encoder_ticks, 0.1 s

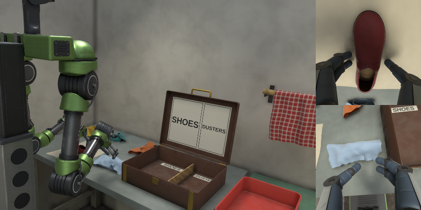R joints -22 -22 136 27 -72 101, 414 -69 906, 55 -1 -83, 0 -100 1, 34, tips 0 -26 145, 12 25 146, -12 25 146. L joints 13 -2 108 11 -67 163, 505 297 806, 0 0 -100, 100 -6 0, 75, tips 0 46 145, 12 -46 146, -12 -46 147. Torso joints 608. Base. Camera -603 -1075 1532, 80 56 -23, 58 -81 5
1802,1802,3592,2360,1229,3192,34,0,-26,145,12,25,146,-12,25,146,2194,2021,3277,2176,1285,3906,75,0,46,145,12,-46,146,-12,-46,147,608,0,0,2048

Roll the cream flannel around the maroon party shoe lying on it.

1802,1802,3592,2360,1229,3192,34,0,-27,146,12,25,146,-12,25,146,2199,2029,3315,2185,1236,3896,75,0,47,145,12,-45,146,-12,-46,146,608,0,0,2048
